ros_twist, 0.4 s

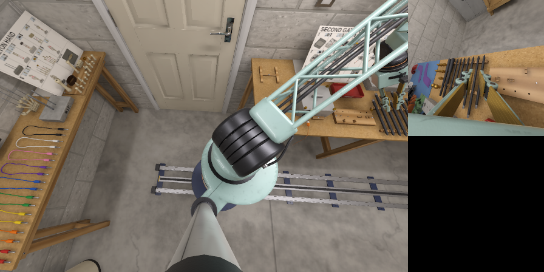R -388 -859 946, -73 -9 -68, 54 54 -65, 19. Base. Head -45 69. Camera 20 170 1627, 26 -26 -93, -71 -71 0

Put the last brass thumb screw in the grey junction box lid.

twist: {linear: {x: -0.004, y: -0.033, z: -0.033}, angular: {x: 0.56, y: 0.23, z: 0.98}}
gripper: {position: 0.019}
cmd_vel: {linear: {x: 0.000, y: 0.000}, angular: {z: 0.000}}
head: {pan: 0.00, tilt: 0.00}
